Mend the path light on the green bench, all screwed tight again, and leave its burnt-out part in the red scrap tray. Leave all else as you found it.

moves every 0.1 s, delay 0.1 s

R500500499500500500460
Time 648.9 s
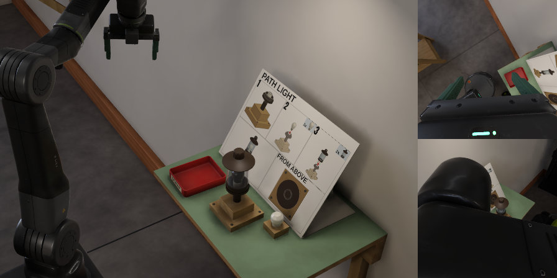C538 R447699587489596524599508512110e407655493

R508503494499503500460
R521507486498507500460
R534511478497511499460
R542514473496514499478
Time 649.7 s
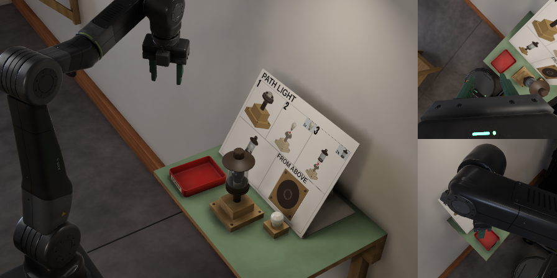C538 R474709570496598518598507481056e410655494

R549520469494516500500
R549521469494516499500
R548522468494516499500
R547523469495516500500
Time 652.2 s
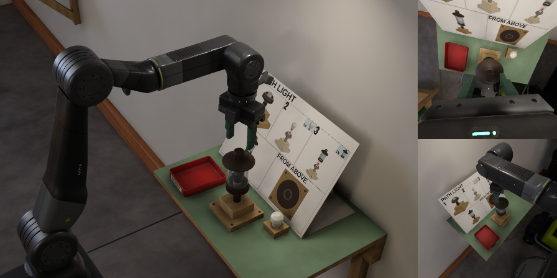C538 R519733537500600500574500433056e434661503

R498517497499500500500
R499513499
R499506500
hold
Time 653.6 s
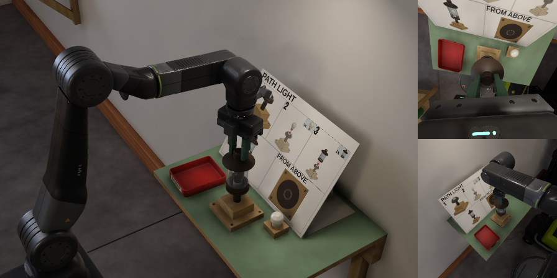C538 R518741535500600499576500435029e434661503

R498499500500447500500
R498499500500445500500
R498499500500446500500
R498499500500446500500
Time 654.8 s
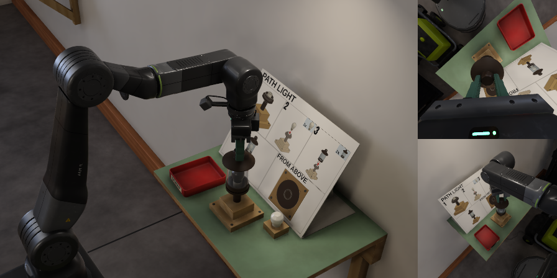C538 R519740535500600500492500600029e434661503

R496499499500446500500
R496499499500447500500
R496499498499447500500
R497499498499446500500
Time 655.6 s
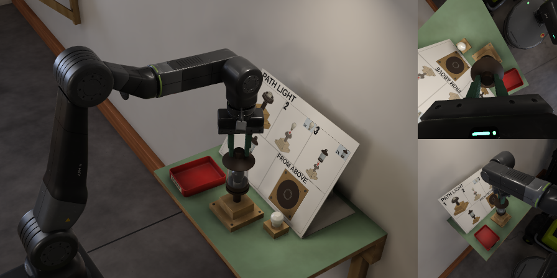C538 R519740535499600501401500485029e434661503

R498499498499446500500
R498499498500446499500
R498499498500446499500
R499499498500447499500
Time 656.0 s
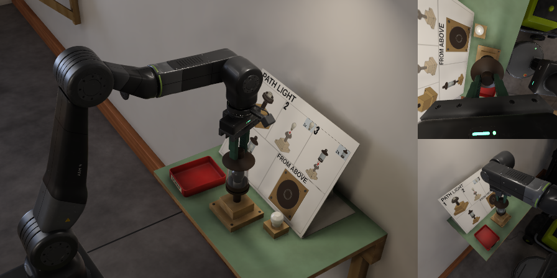C538 R518740535499600500443500417029e434661503

R499499499500447499500
R499499499500450499500
R499500499500469499500
R499500499500489499500
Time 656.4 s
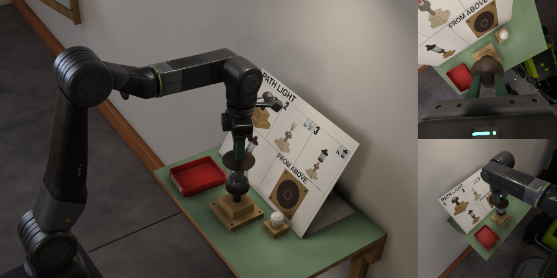C538 R518740535499600500519500402029e434661503

hold
hold
R499500499500500500510
hold
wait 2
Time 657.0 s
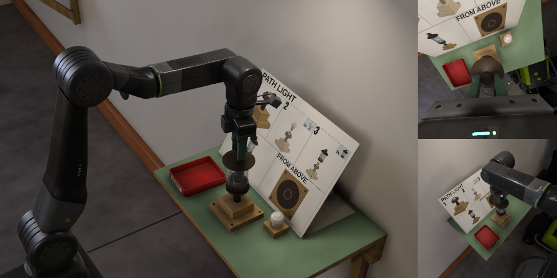C538 R518740535499600500529500404029e434661503

hold
R499499500
R499499500500504500500
R499499500500523500500
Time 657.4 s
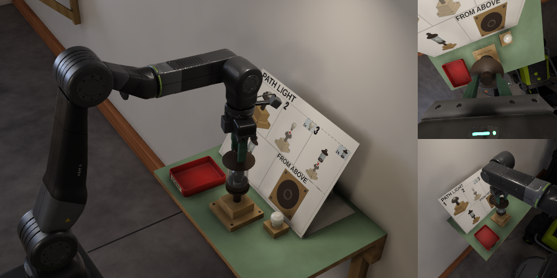C538 R518740535499600500529500404039e434661503

R499499500500543499500
R499499499500552499500
R499499499500554500500
R499499500500554500500
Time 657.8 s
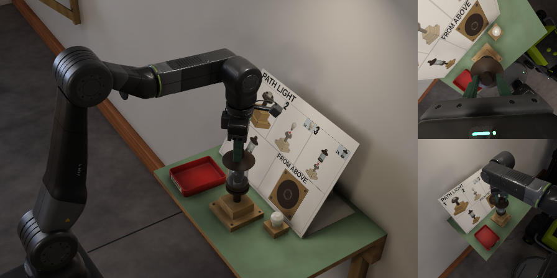C538 R518740535500600500475500403039e434661503

R499500500500554500500
R499500500500554500500
R499499499500554500500
R499499499500553500500
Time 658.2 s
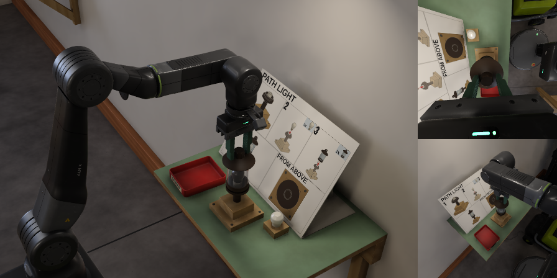C538 R518740535499600500412499453039e434661503

R499499500500553500500
R499500500500554500500
R499500500500554500500
R499499499500554500500
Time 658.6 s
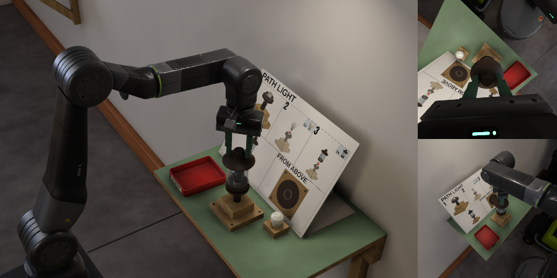C538 R518740535500600500406500533039e434661503

R499499499500553500500
R499499499500553500500
R499499500500554500500
R499499500500554500500
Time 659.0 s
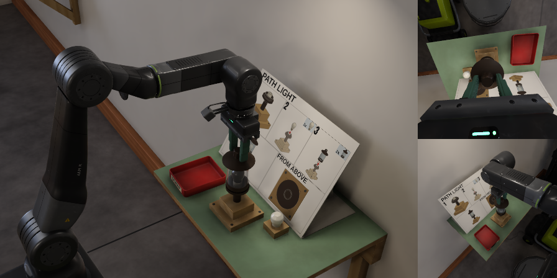C538 R518740535500600500460500591039e434661503

R499500500500554500500
R499500499500554500500
R499499499500553500500
R499499499500553500500
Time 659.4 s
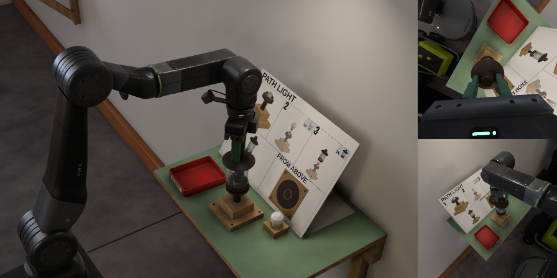C538 R518740535500600500540500592039e434661503

R499499500500554499500
R499499500500554499500
R499499500500553500500
R499500499500553500500
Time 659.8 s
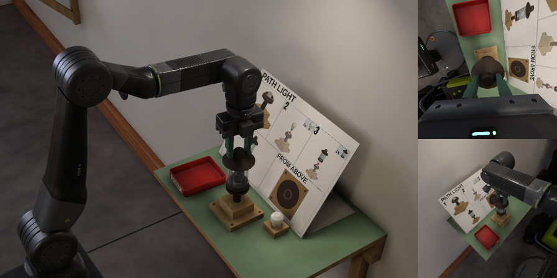C538 R518740535500600500594500533039e434661503

R499500499500554500500
R499499500500554500500
R499499500500550500500
R499499500500531499500
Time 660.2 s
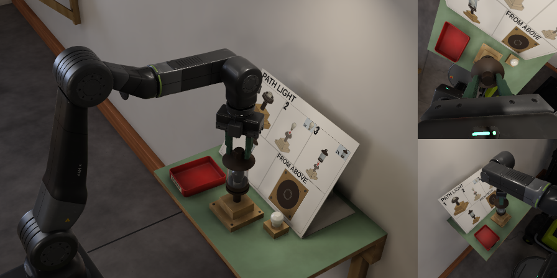C538 R518740535499600499588500453039e434661503

hold
R498499499500501500500
hold
R499500499500500500483
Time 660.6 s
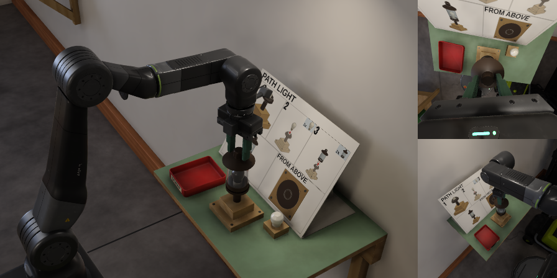C538 R518740535500600499572500431039e434661503

hold
hold
hold
R499499500501496500500
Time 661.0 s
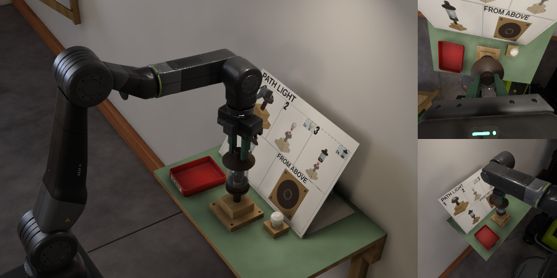C538 R518740535500600499572500431029e434661503

R499499500501477500492
R499499500500457500500
R499499501500448500500
R498499501500446500500
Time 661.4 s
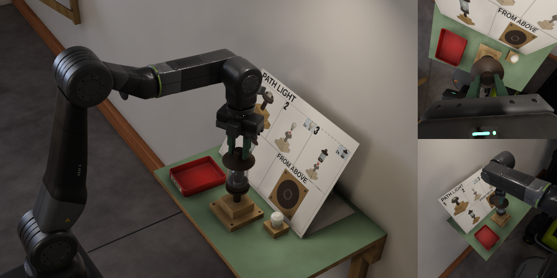C538 R519740535500600499591500459029e434661503

R498499501500446500500
R498499501500446500500
R497499501500446500500
R497499501500446500500
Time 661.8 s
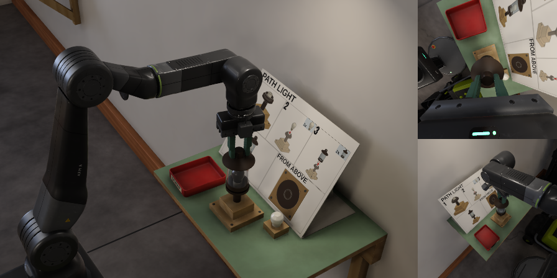C538 R519740535500600500592500539029e434661503

R497499501500447500500
R496499500500447500500
R496499500500446500500
R496499500500446500500
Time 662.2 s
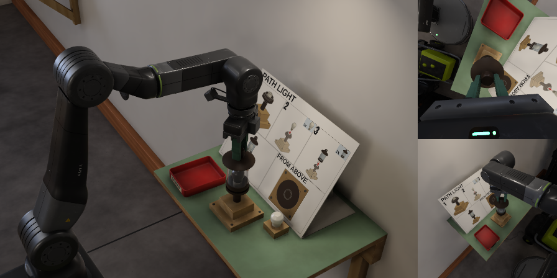C538 R519740535500600500534500594029e434661502

R496499500500446500500
R496499499500446500500
R496499499500446500500
R496499499500446500500
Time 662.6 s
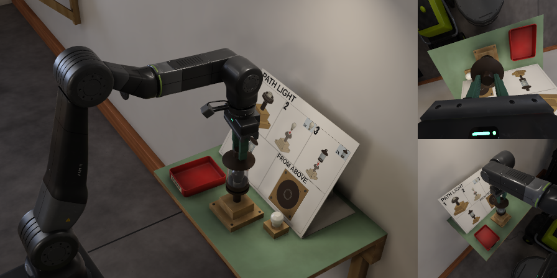C538 R519740535500600500454500589029e434661502

R496499498500446500500
R496499498500447500500
R497499498500447500500
R497499498500446500500
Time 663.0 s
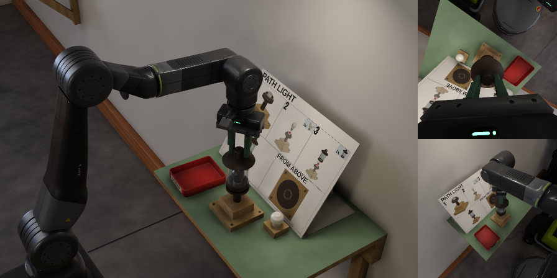C538 R519740535500600501404500527029e434661502

R497499498500446500500
R498499498500446500500
R498499498500447500500
R498499498500447499500
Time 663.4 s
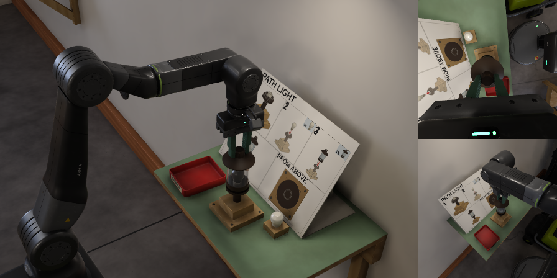C538 R518740535499600501415500447029e434661503

R499499498500446499500
R499499498500446499500
R499499498500446499500
R499499499500450499500
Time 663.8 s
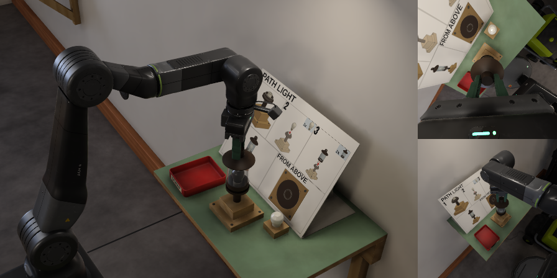C538 R518740535499600500481500402029e434661503

R499499499500469499500
hold
hold
hold
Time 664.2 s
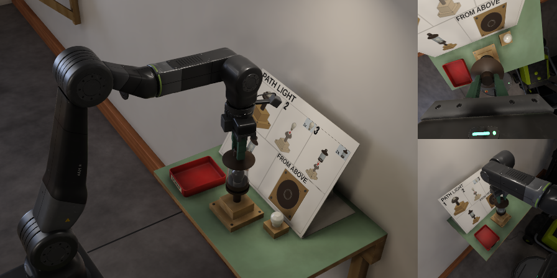C538 R518739535499600499528500404029e434661503

R499499500500500500510
hold
hold
hold
R499499499500512499500
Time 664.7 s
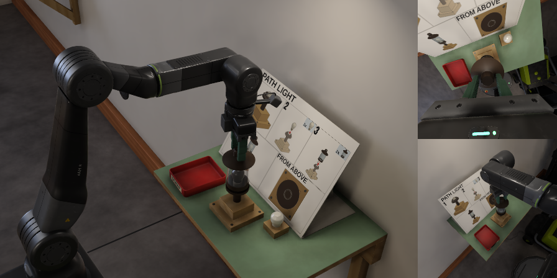C538 R518739535499600499528500404039e434661503

R499499499500534499500
R499500499500550500500
R499500500500554500500
R499499500500554500500
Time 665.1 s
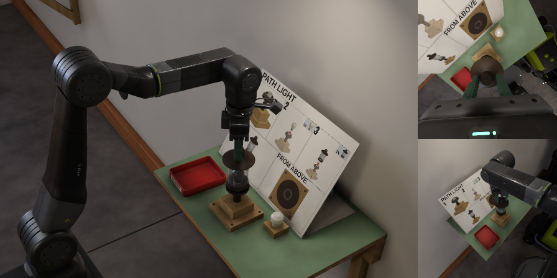C538 R518739535499600500484500401039e434661503

R499499500500554500500
R499500499500554500500
R499500499500554500500
R499499500500542500500
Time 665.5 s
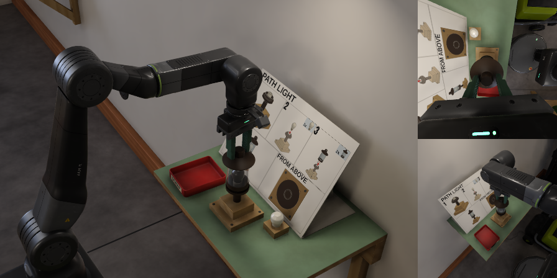C538 R518740535499600500416499445039e434661503

R499499500500520500500
hold
hold
R499499499500500500483
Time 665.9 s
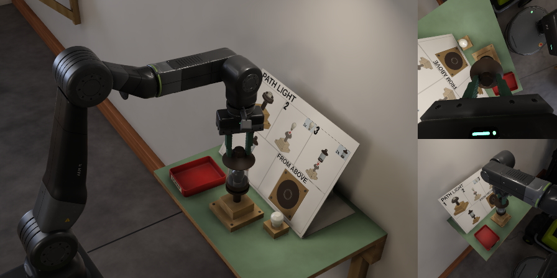C538 R518739535499600500402499481039e434661503

hold
hold
hold
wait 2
R498500499500496500500
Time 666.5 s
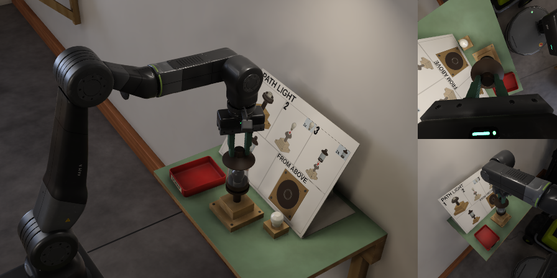C538 R519739535499600500402499481029e434661503

R498499499500477500492
R498499499500456500500
R498498499500447500500
R498498499500446500500
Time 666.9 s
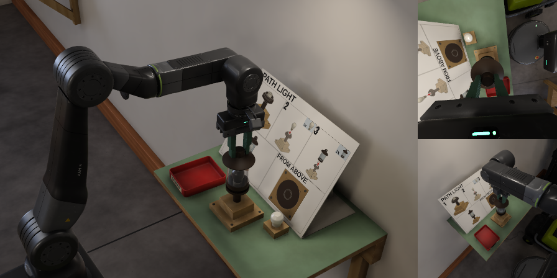C538 R519739535499600500414499449029e434661503

R498498499500445500500
R498497499500445500500
R498497499500445500500
R498497499500449500500
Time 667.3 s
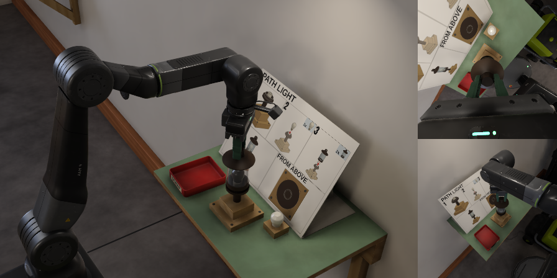C538 R519739535499600500480500402029e434661503

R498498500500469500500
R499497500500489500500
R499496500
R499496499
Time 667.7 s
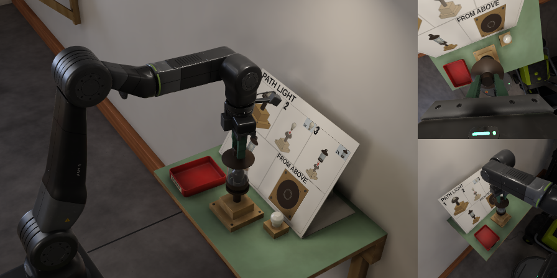C538 R518738535500600500529500404029e434661502

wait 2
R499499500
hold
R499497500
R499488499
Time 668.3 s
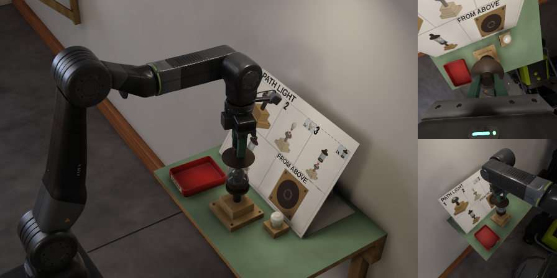C538 R518738535500600500529500404029e434661502

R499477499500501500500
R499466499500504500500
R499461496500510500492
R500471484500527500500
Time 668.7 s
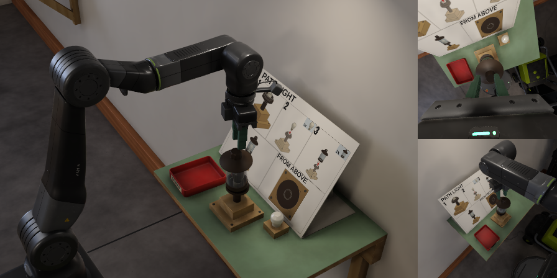C538 R519728535500600500526500403031e433660502

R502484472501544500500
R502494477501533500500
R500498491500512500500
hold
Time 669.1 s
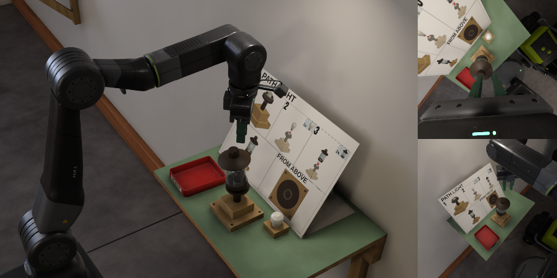C538 R519720526500600501480501402023e431659498

hold
hold
R499499499500500500533
hold
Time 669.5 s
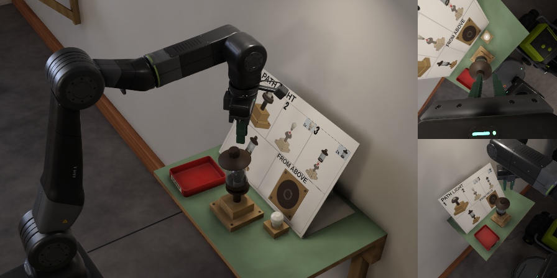C538 R519720526500600500478500402023e431659498

hold
hold
R498501501
R496505505501500498500
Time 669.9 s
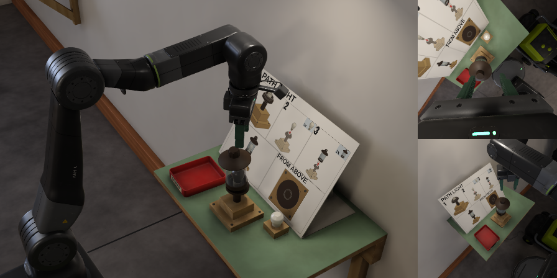C538 R519720526500600500478500402056e431659498

R494510508501500497500
R491514511502500496500
R491517513502500495500
R492519512502500495500
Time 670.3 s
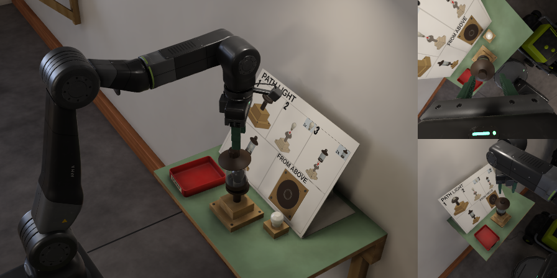C538 R517724530504600502478503403056e428659498

R495521509502500496500
R498521505
R500519502
R501515501
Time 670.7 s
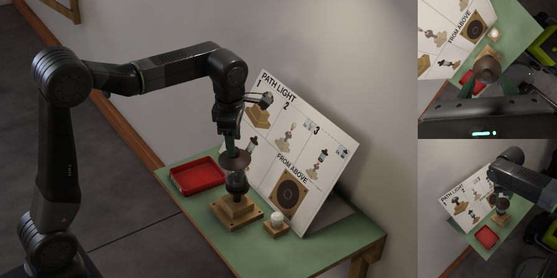C538 R515733534509599504478506403056e425658498

R500510500
R499505499
R499501499
hold
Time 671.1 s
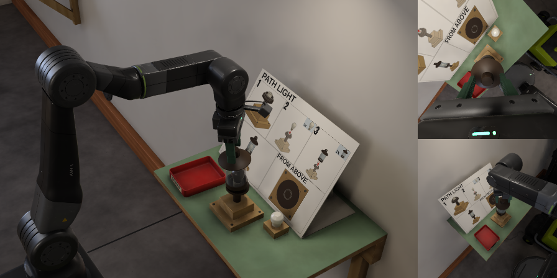C538 R516739534509600504478506403056e427658498

hold
hold
R499499500500500500467
hold
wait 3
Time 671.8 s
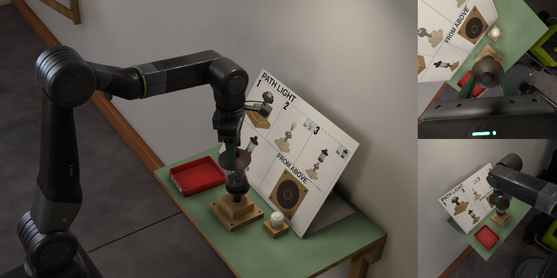C538 R516738534509600504478506403056e427658498

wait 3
R499499499500500500491
hold
R500498500
R501497500499500502500
R502496501498500503500
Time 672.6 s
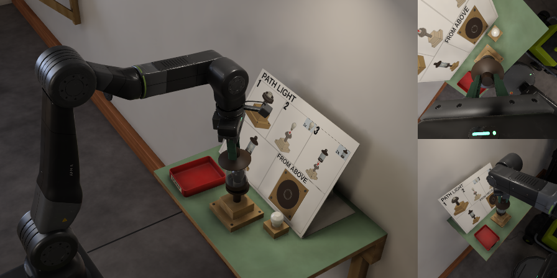C538 R516738534509600504478506403029e427658498

R504496501498500504500
R504497501498500504500
R504496501498500504500
R502495501499500503500
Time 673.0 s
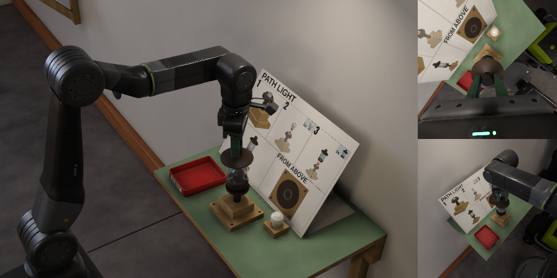C538 R518737535503600501478502403029e431660501

R501497501499500502500
hold
hold
hold
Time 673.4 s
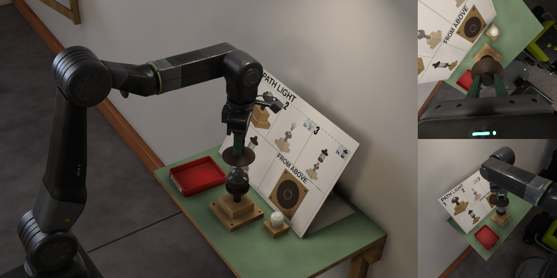C538 R519736535500600500478499402029e434661502

R499488499
R499476499501501500500
R499466498501503500500
R499463495500508500500
